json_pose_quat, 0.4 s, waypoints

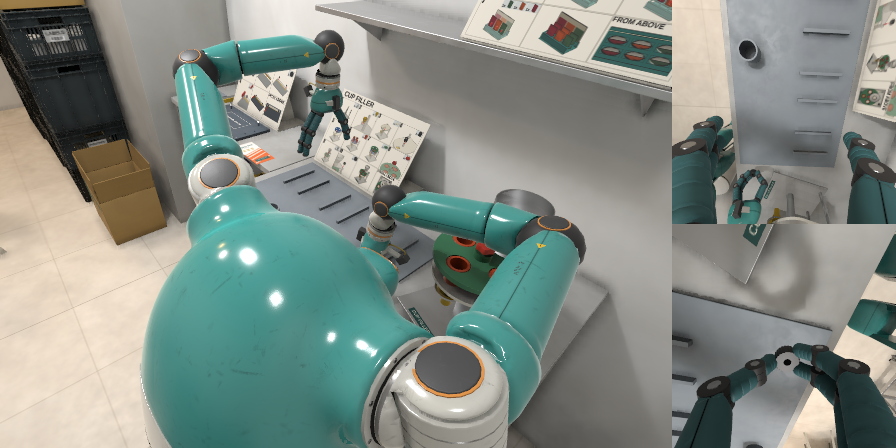R 299 135 85, -4 14 -99, -95 -30 0, 15, tips 0 -15 144, 12 17 146, -12 17 146. L 396 415 302, 0 0 -100, 100 0 0, 126, tips 0 75 145, 12 -74 147, -12 -74 147. Base. Camera -192 -291 748, 53 58 -62, 76 -65 4
{"right": {"position": [0.299, 0.135, 0.085], "rotation": [0.042, -0.805, 0.589, 0.059], "gripper": 0.015, "thumb": [0.000, -0.015, 0.144], "index": [0.012, 0.017, 0.146], "middle": [-0.012, 0.017, 0.146]}, "left": {"position": [0.396, 0.415, 0.302], "rotation": [0.002, -0.708, -0.706, 0.001], "gripper": 0.126, "thumb": [0.000, 0.075, 0.145], "index": [0.012, -0.074, 0.147], "middle": [-0.012, -0.074, 0.147]}, "base": [0.000, 0.000, 0.000]}

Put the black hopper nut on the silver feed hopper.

{"right": {"position": [0.310, 0.050, 0.203], "rotation": [0.038, -0.838, 0.541, 0.061], "gripper": 0.001, "thumb": [0.000, 0.012, 0.129], "index": [0.012, -0.007, 0.135], "middle": [-0.012, -0.007, 0.135]}, "left": {"thumb": [0.000, 0.075, 0.146]}}
